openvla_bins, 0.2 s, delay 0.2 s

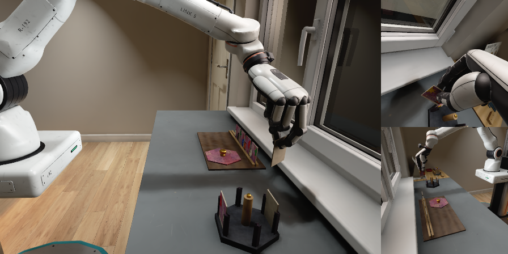R 235 32 599, 1 95 30, 61 23 -76, 0, tips 22 57 176, 33 76 178, 9 77 178, -14 61 79, -31 60 72. Base. Camera 1145, 2 -95 -32

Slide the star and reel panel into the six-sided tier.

122 129 124 127 155 136 0 128 128 128 128 128 128 128 128 128 128 128 128 128 128 128 128 128 128
